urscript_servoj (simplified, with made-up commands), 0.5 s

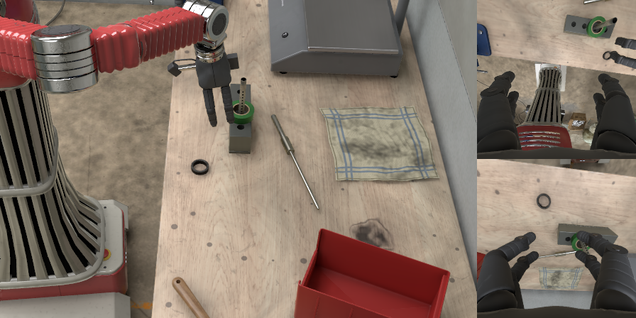R joints -51 131 49 106 -77 67 138, 524 -290 160, 16 0 -99, 0 100 0, 64, tips 18 -40 146, 18 40 147, -18 40 146, -18 -40 147. L joints 114 3 -88 77 -69 97 -14, 465 -77 294, 0 0 -100, 0 -100 0, 126, tips 18 74 147, 18 -74 147, -18 -74 147, -18 74 147. Torso joints 477. Camera 373 -1433 1246, 12 67 -73, 99 -12 5
right: servoj([-0.8985, 2.2834, 0.8593, 1.8435, -1.3463, 1.1695, 2.4003])
right: rq_move(126)
right: set_thumb([0.018, -0.040, 0.146])
right: set_index([0.018, 0.040, 0.147])
right: set_middle([-0.018, 0.040, 0.146])
right: set_ring([-0.018, -0.040, 0.147])
left: servoj([1.9914, 0.0498, -1.5414, 1.3465, -1.2050, 1.6983, -0.2445])
left: rq_move(0)
left: set_thumb([0.018, 0.074, 0.147])
left: set_index([0.018, -0.074, 0.147])
left: set_middle([-0.018, -0.074, 0.147])
left: set_ring([-0.018, 0.074, 0.147])
set_torso([0.477])

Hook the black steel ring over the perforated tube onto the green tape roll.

right: servoj([-0.9384, 2.2558, 0.6156, 1.9294, -1.5027, 0.9072, 2.4589])
right: set_index([0.018, 0.041, 0.147])
left: servoj([1.9907, 0.0512, -1.5419, 1.3484, -1.2056, 1.6976, -0.2442])
